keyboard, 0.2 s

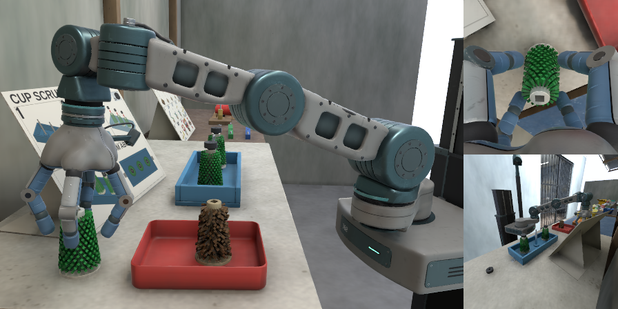R -232 255 574, -9 99 -4, 16 -3 -99, 67, tips 0 -43 158, 43 0 158, 0 43 157, -43 0 157. Base. Camera 329, 1 23 97, 100 -2 0

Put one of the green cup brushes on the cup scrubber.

> r1 x24 thumb 0 12 0 index -12 0 0 middle 0 -13 0 ring 13 0 0
